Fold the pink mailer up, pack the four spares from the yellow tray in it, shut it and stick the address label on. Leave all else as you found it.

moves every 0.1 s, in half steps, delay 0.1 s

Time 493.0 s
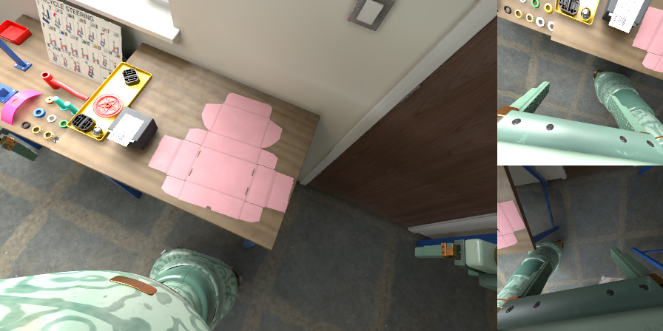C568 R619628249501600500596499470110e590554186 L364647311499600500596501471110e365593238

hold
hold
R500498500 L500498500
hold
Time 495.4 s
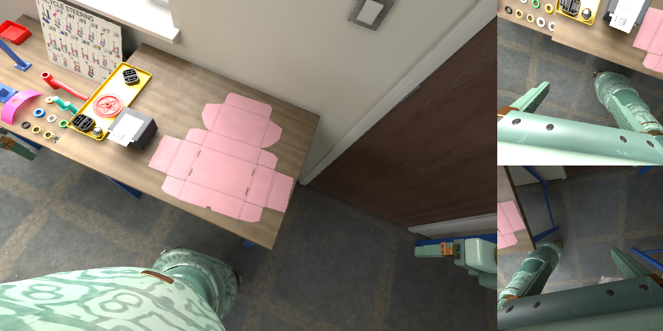C568 R619628250501600500596499470110e595564182 L364646310499600501596501471110e349612242

Re503516499 Le468502512
Re501518498 L498500499e471502511
Re501518498 Le474502511
R500502500e500516500 Le475502512
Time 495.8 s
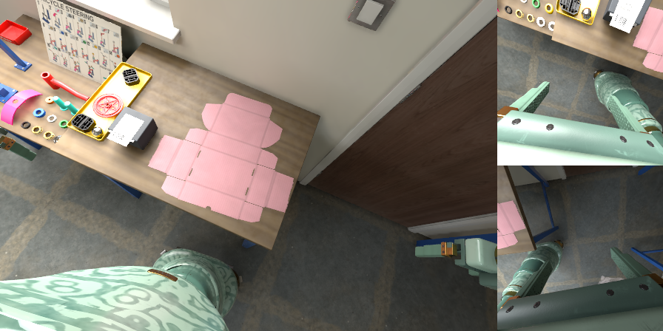C568 R619628250501600500596499471110e595568181 L364646310499600500596501471110e342613244

Re500516500 L500500500e475502512
Re500520500 Le477502512
Re500520500 Le480504512
R501500498e500516500 Le484504509
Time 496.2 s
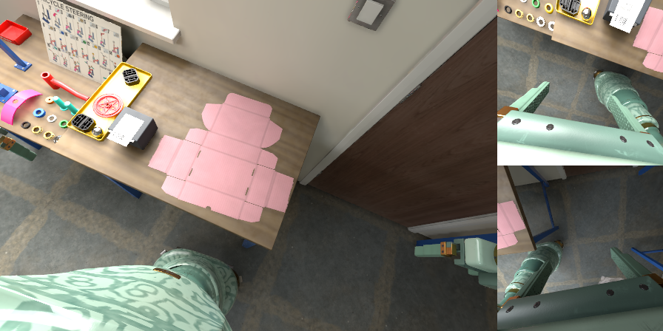C568 R619628250501600500596499471110e595571181 L364646310499600501596501471110e337614246

Re500512500 L497500501e489502508
Re500510500 Le492502507
Re499510502 L500502500e493502505
Le495502504
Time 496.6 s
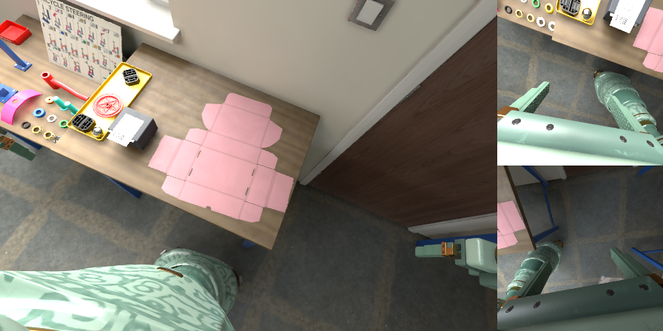C568 R619628250501600500596499471110e595574181 L364646310499600500596501471110e334614248

R500502500e500506500 Le496502503
hold
hold
L498500499
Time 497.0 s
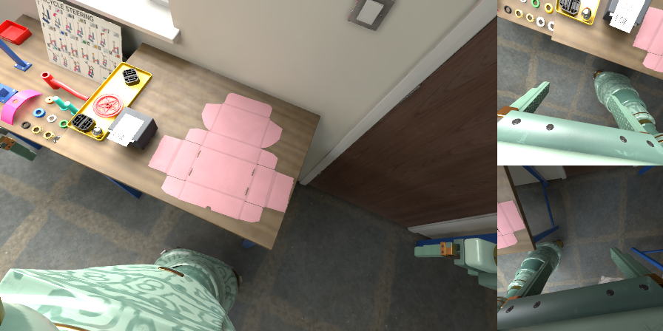C568 R619628250501600500596499471110e595575181 L364646311499600501596501471110e333615249

hold
hold
L542500498500518500500e494480519
L586500497500536500500
L605500496502542501500
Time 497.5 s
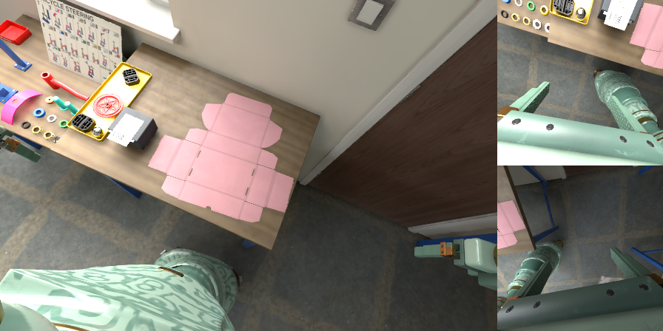C568 R619628249501600500596499471110e595575181 L370647310499600501593501463110e332613250

L603498495503542499500e512474561
L599500495501542498500e524494568
L596500496501540498500e536516570
L598500497501540498500
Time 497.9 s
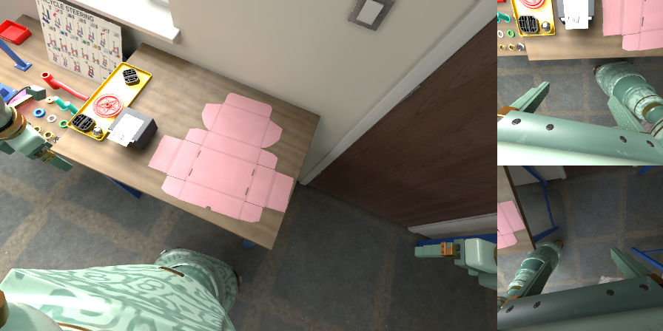C568 R619628249501600500596499471110e595575181 L391647309498600502577502437110e334607263

L602498497501542498500
L605498496501544498500
L603498495503544499500e572518576
L600498496503542499500e574506573
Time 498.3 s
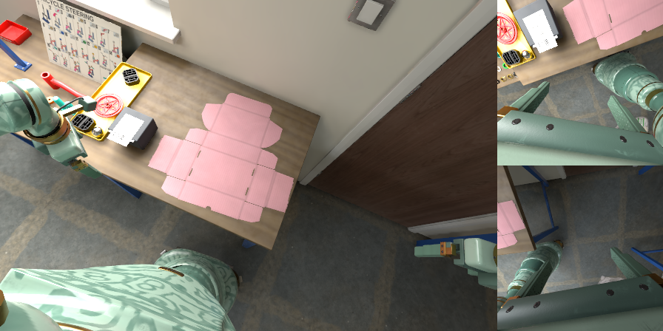C568 R619628250501600500596499471110e595575181 L412647309499600502554503416110e347614280

L600498496500542500500e576498569
L601498494500542500500e583498564
L601498494501542498500e585498556
L601500494501542498500e588500548
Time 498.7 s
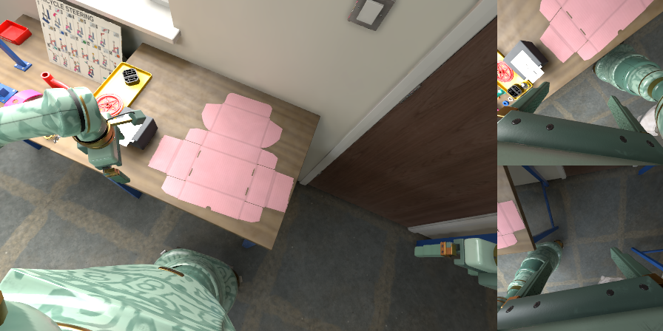C568 R619628250501600500596499471110e595575181 L434647308499600503526504403110e364614295

L600500496501542498500e591498541
L599500495501542498500e594504532
L601500494501542498500e597506524
L601500494501542498500e598500518
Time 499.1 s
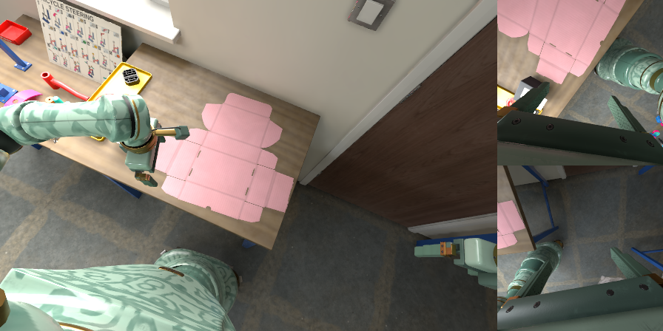C568 R619629250501600500596499471110e595576181 L455647307500600504494504400110e384613304

L599498495501540498500e594504508
L566498496501528498500
L527500497
hold
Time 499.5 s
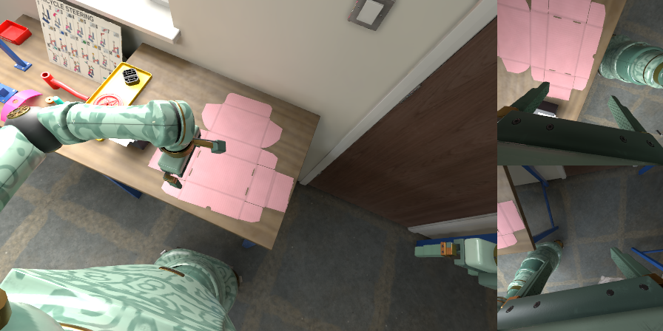C568 R619629250501600500596499471110e595575181 L472647306500600505470505405110e403613307

hold
hold
hold
hold
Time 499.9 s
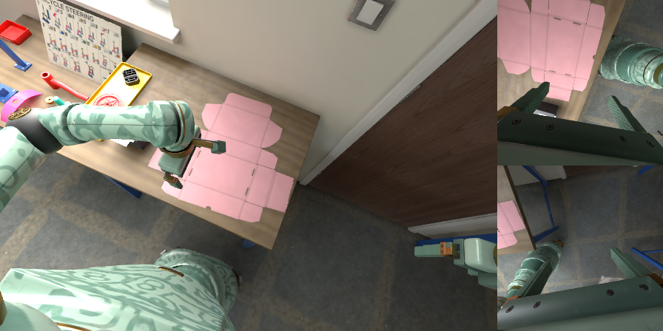C568 R619629250501600500596499471110e595575181 L472647306501600505471505405110e403614307

R499500502
R499506506503500499500
R501514514507498499500
R502520522510496499500
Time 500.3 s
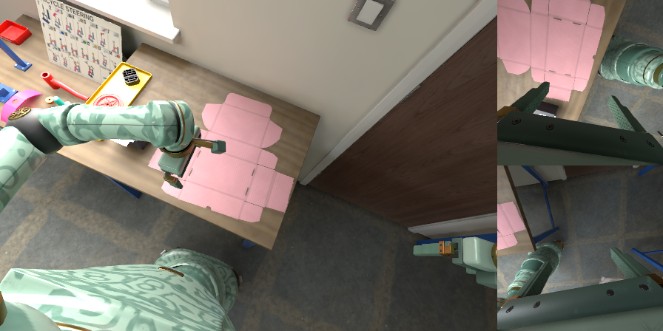C568 R619630251501600501596500471110e595576181 L472647307501600505471505405110e403614307

R502526529513494498500
R500532537515494497500
R503534545519492495500
R502540554523488492500
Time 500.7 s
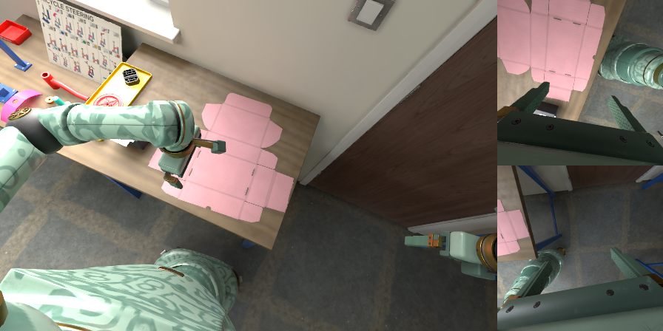C568 R620636258502599511597501475110e596580182 L472647306501600505471505405110e403614307

R500542562525486491500
R497542571527484488500
R494540581531480485500
R487538589535476483500e499542518
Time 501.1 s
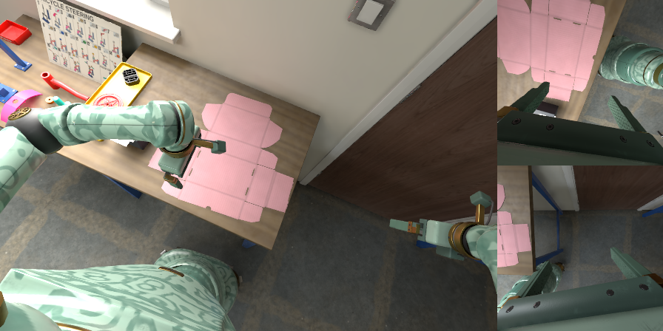C568 R620645272507595530599497486110e596589185 L472647306501600505471505405110e403614307

R481532597538472480500e498538520
R470524604543468476500e496544523
R457516611547464473500e494548524
R445504616549460470500e492552532
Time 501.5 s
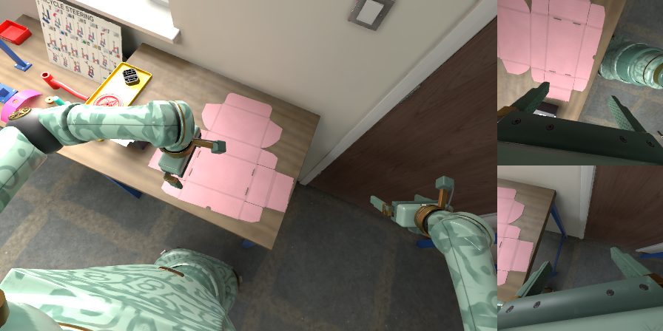C568 R615652293511581557598483505110e596599190 L472647306501600505471505405110e403614307

R436488620554456461500e488554539
R430472623556450449500e484554546
R422454624558448436500e482550557
R414442619557446426500e482542565
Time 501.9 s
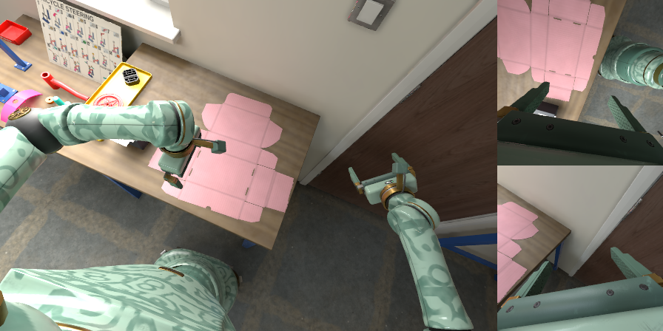C568 R601649319507550586581447524110e593610198 L472647306501600505471505405110e403614307

R401432610555446416500e478534572
R379424600557446410500
R352422585560444408500
R330426568564442405500
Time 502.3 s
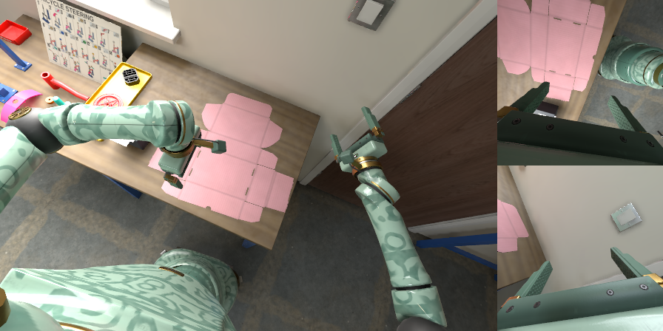C568 R578634342488512599523404515110e589618214 L472647307501600505471505405110e403614307

R311436549565438403500
R298450526567436404500
R296466501567434407500
R299486478568432410500
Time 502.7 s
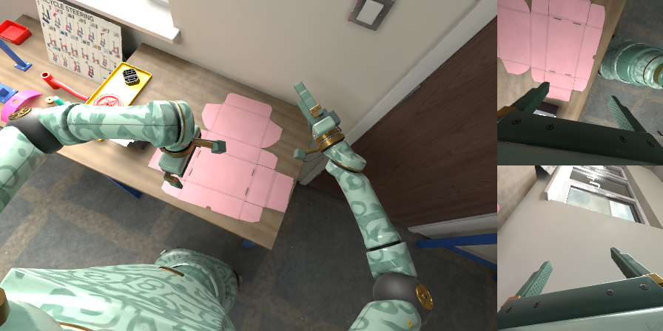C568 R537622351445491583459416464110e582618233 L472647307501600505471505405110e403614307

R315508462567430411500
R338528449565428415500
R367544443562426418500
R397556438558426420500
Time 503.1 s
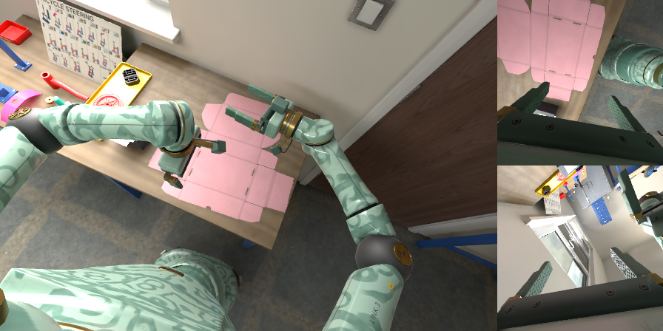C568 R500625343410508543457478413110e572612250 L472647307501600505471505405110e403614307

R427564441552428423500e452452558
R457564449544430428500e451454551
R487560458538432432500e452450546
R508554468531438435500e454448541
